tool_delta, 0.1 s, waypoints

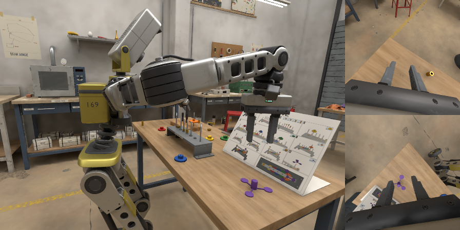R 247 162 464, 0 100 0, -99 0 11, 44. L 142 294 1587, 45 74 50, 74 0 -67, 35. Base. Camera 407, 1 22 98, 100 -2 0

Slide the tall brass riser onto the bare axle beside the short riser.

R500500500500499500500 L499498499 B500500413
